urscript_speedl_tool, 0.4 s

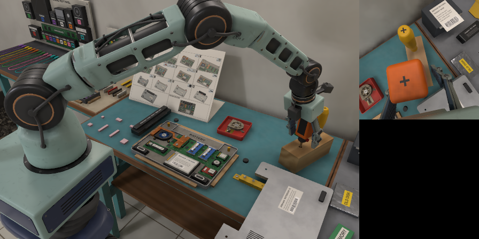R 398 590 758, 28 94 20, 58 0 -82, 74. Base. Camera 709, -1 56 83, 100 2 0

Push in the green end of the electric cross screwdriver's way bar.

speedl(in_tool([0.000, 0.029, 0.000, 0.00, 0.00, 0.00]), a=5)
rq_move(118)
set_base([0.000, 0.000, 0.000])
